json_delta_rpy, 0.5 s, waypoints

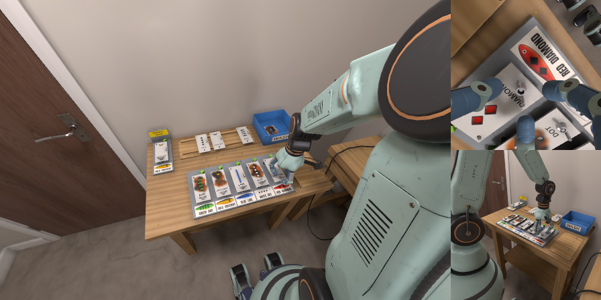R 321 -120 58, 0 0 -100, -31 95 0, 39, tips 0 -33 147, 22 13 147, -21 12 147. Base. Head -16 50. Camera 49 189 621, 62 -18 -77, -28 -96 0

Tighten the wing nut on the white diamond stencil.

{"arm": {"position": {"x": -0.7, "y": 0.7, "z": -1.3}, "rotation": {"roll": 0.0, "pitch": 0.0, "yaw": 34.1}, "grip": 0.17, "thumb": {"thumb_x": 0.0, "thumb_y": 11.5, "thumb_z": -1.8}, "index": {"index_x": -7.7, "index_y": -5.0, "index_z": -2.8}, "middle": {"middle_x": 6.7, "middle_y": -3.7, "middle_z": -2.9}}, "base": {"forward": -0.1, "left": 0.1, "turn_left": 0.0}, "head": {"pan": -0.1, "tilt": -0.1}}
